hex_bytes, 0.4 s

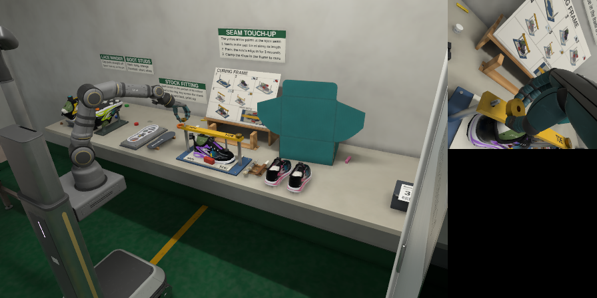R -259 701 1622, 18 98 -7, 77 -10 63, 24, tips 12 19 104, 18 55 105, 4 55 105. Base. Camera 922, -3 48 87, 100 7 0

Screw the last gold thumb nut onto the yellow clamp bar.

897858890821822800E1E800800800800800800800800800800800800
